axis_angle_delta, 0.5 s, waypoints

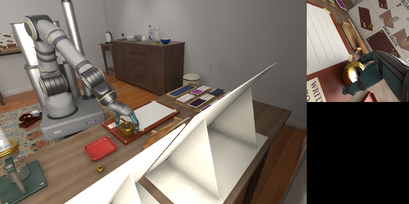R 452 212 776, -1 -1 -100, 80 60 -1, 71, tips 13 -2 105, 18 81 106, 3 81 105. Base. Camera 967 54 1144, -78 42 -45, 50 87 -5

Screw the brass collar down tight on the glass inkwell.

position: 0.1 0.0 0.2; rotation: 0.01 0.00 1.00 65.4; gripper: 7.1; thumb: 0.0 -0.1 0.0; index: 0.0 0.0 0.0; middle: 0.0 0.0 0.0
base: 0.0 0.0 0.0
